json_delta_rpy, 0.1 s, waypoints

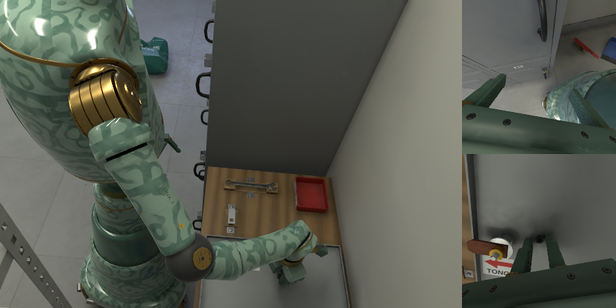R 396 -415 888, 0 1 -100, 13 -99 -1, 24. L 187 192 688, 54 -22 -81, -62 -76 -21, 110. Base. Camera 68 -761 1888, 23 60 -76, 96 -26 9

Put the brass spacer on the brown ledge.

{"right": {"position": {"x": 0.0, "y": 0.0, "z": 20.0}, "rotation": {"roll": -0.4, "pitch": -0.2, "yaw": 0.0}, "grip": 0.29}, "left": {"position": {"x": 0.0, "y": -0.2, "z": -0.2}}, "base": {"forward": 0.2, "left": -0.8, "turn_left": 0.0}}
